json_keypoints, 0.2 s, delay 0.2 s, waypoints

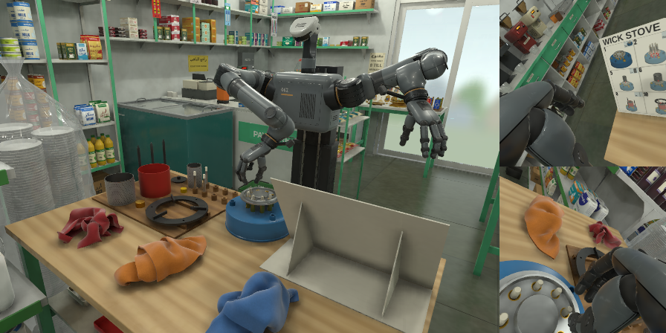R 551 48 160, 4 -4 -100, 79 -61 6, 24, tips 16 27 123, 25 68 124, 6 67 124, -13 40 66. L 399 523 332, 0 0 -100, -70 -71 0, 96, tips 17 13 122, 29 -106 123, 6 -107 125, -18 -107 121. Camera 1417 636 579, -78 -53 -33, -57 82 2
{"right": {"points": [545.3, 52.4, 280.2, 533.4, 61.4, 159.1, 567.8, 34.6, 161.6], "thumb": [16.3, 27.2, 123.0], "index": [25.4, 67.6, 124.1], "middle": [5.6, 67.3, 124.4], "ring": [-13.1, 40.4, 66.3]}, "left": {"points": [398.8, 522.7, 451.8, 357.9, 481.7, 331.8, 439.4, 564.2, 331.9], "thumb": [16.8, 12.6, 122.0], "index": [29.1, -106.0, 123.5], "middle": [5.6, -106.9, 124.6], "ring": [-18.0, -107.0, 121.0]}}

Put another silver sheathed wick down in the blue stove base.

{"right": {"points": [535.2, -11.9, 285.8, 523.0, -2.9, 164.7, 557.6, -29.9, 167.2], "thumb": [16.4, 27.1, 123.1], "index": [25.9, 67.8, 124.1], "middle": [5.6, 67.5, 124.4], "ring": [-13.2, 40.6, 66.4]}, "left": {"points": [398.8, 522.0, 452.1, 357.5, 481.5, 332.0, 439.9, 563.2, 332.2]}}
